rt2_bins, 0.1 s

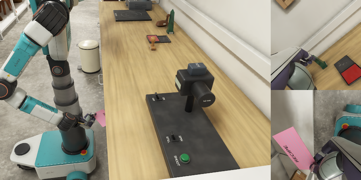R 165 -125 589, 60 80 0, 0 0 -100, 0, tips 16 42 121, 21 55 121, 4 54 123, -12 50 120, -28 52 107. L 534 323 1154, 0 0 -100, -100 0 0, 93, tips 15 10 122, 21 -103 119, 4 -105 123, -13 -106 119, -28 -102 98. Camera 237 -1065 1431, 14 80 -58, 99 -16 2

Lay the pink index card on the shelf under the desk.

0 128 128 127 128 128 128 254 128 128 128 128 128 128 128 128 128 128 128 128 128 128 128 128 128 128 128 128 128 0 128 128 128 128 128 128 128 128 128 128 128 128 128 128 128
